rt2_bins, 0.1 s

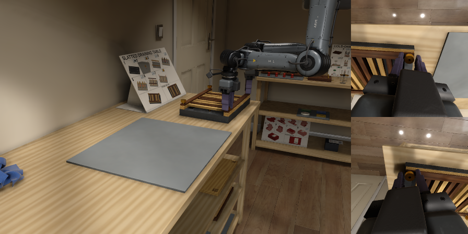R 299 -116 75, 0 0 -100, -18 98 0, 33. L 348 211 76, 0 0 -100, 27 96 0, 33. Base. Camera 138 1503 469, 31 -89 -32, -94 -33 0

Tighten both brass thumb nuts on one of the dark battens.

0 128 128 128 128 128 129 255 128 128 128 128 128 129 255 128 128 128
